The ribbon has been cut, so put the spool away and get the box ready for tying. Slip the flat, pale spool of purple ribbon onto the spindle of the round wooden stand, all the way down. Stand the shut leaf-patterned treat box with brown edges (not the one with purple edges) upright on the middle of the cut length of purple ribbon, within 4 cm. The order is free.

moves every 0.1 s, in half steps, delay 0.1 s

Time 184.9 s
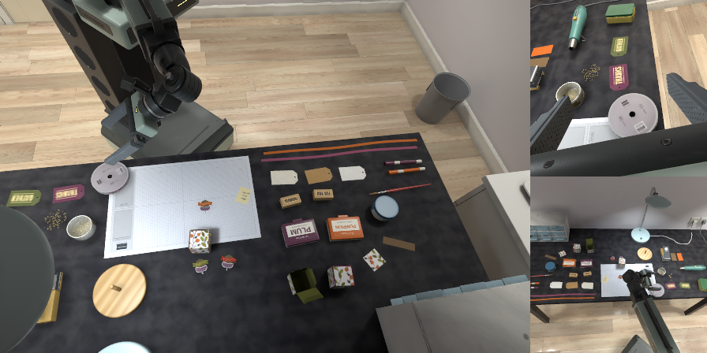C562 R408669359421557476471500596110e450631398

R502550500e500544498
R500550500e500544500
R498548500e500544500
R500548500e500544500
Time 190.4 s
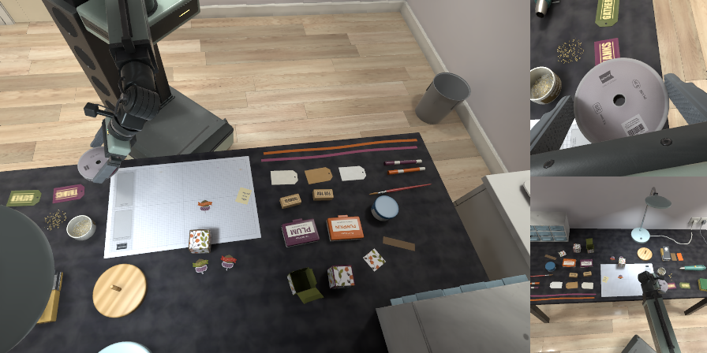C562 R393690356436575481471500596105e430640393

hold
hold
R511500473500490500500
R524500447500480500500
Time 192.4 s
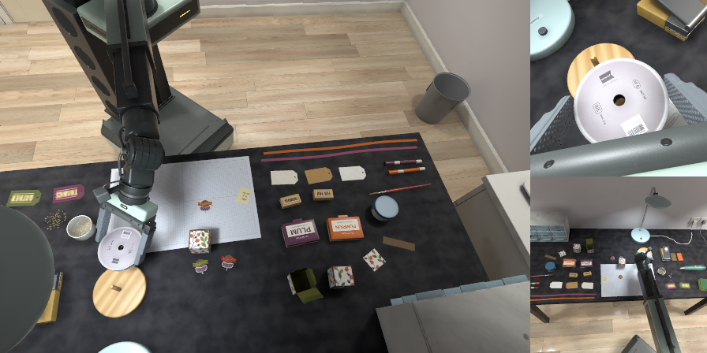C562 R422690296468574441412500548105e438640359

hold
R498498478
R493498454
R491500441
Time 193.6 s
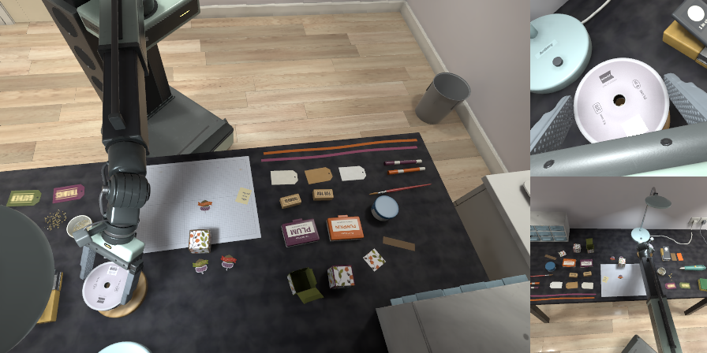C562 R419690274469575441412501547105e435640338

hold
hold
R502504500
R500516500e502516498
R500534500e500532498
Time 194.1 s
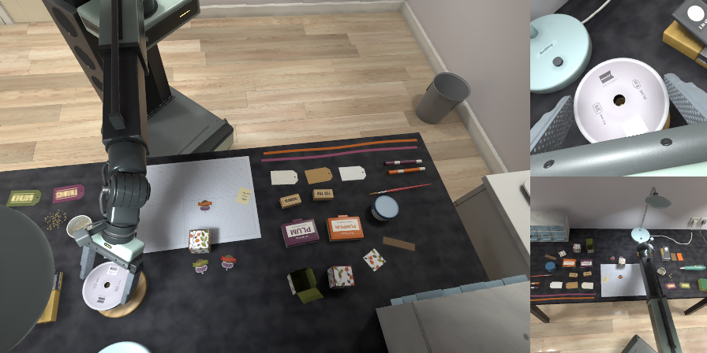C562 R419690274469575441412501547105e435641338

R500548500e499542496
R500554500e499546494
R500552500e499544494
R500546500e500544500
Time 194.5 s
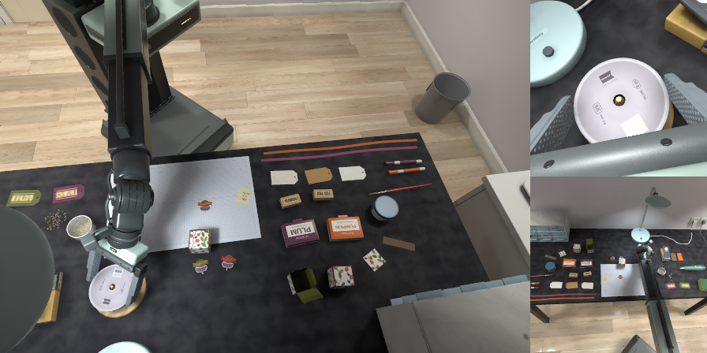C562 R419699274469575442412501547105e435649337

R500532500e503538504
R500514500
hold
hold
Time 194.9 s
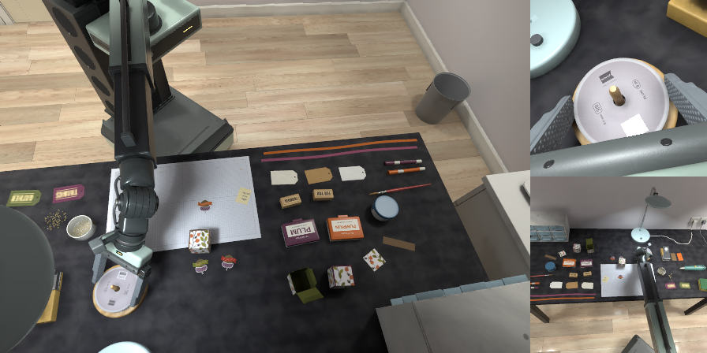C562 R419706274468574441412500547105e435656338

hold
R500502500502500500510
hold
hold
hold
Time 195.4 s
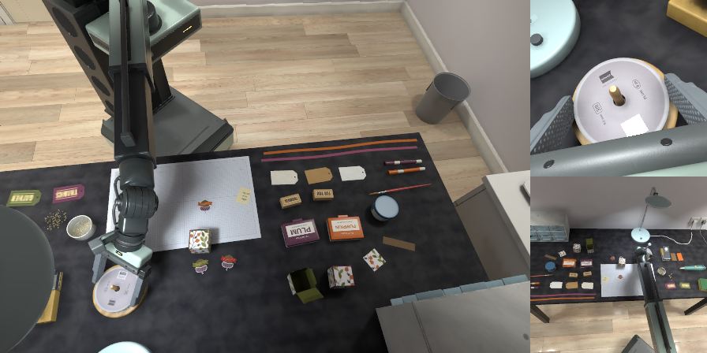C562 R419706274469575441412500547108e435656338

R500500500500500500500
R507496515496500501500
R519488535493500503500
R528470554485500509500
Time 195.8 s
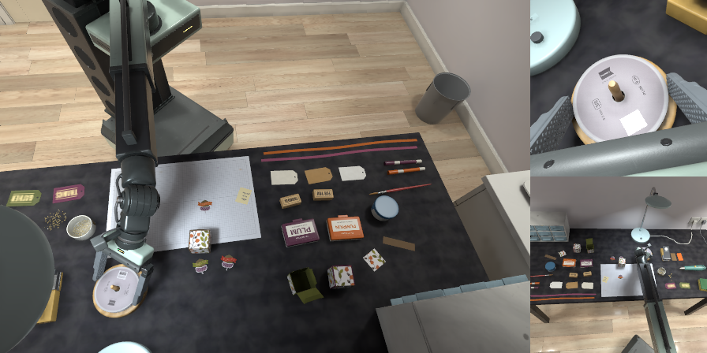C562 R420706276468573440412501547110e436656339

R534452563476500515497
R545446567474494513500
R562452568478486510493
R576468567487476507500
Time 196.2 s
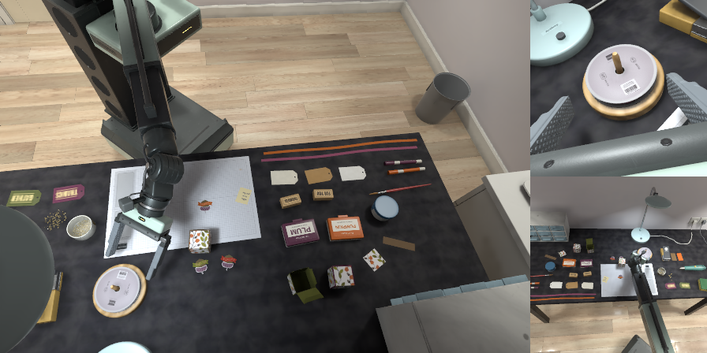C562 R429696290465560428410500544108e444657359

R587488563496468503489
R590502558500464500500
R594508557504462499500
R590510554506464499500
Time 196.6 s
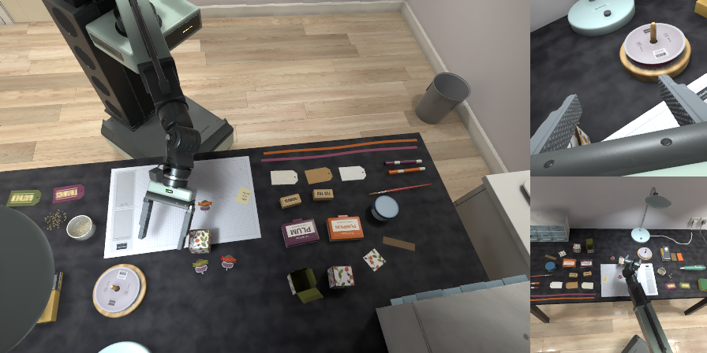C562 R448694303481556419403500522092e450656378

R581508550504466497500
R571510543504470497500
R558508536504476499500
R539504523504484499500
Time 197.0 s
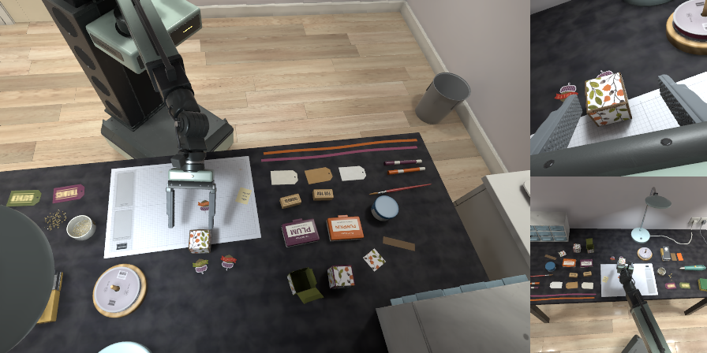C562 R464696313501559419400500499092e453656390

R516502509502492500500
hold
R500500500
R500500500502500500496
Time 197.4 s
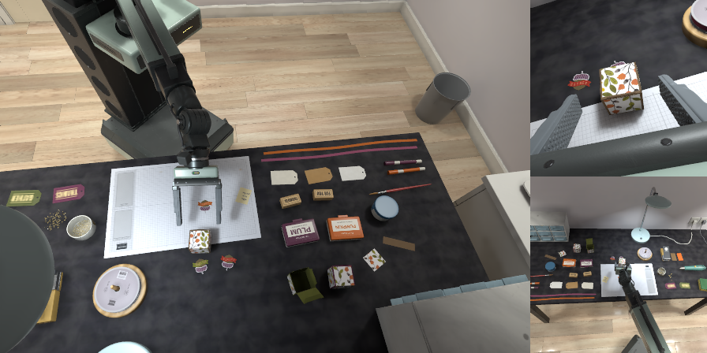C562 R468696315505559420400500494092e454656392

R500508492506500499500
R501522482512502500493
R501534471518502501500
R502540465523502502500
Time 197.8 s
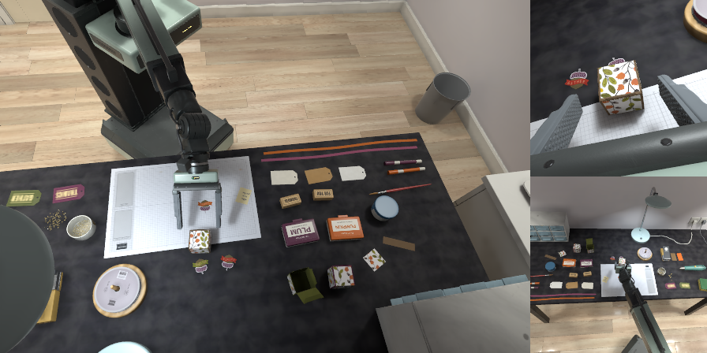C562 R468699313504564424400501495084e454656388

R502540467523502502492
R501534471521502502500
R499528476516502501497
R500522480514502499500
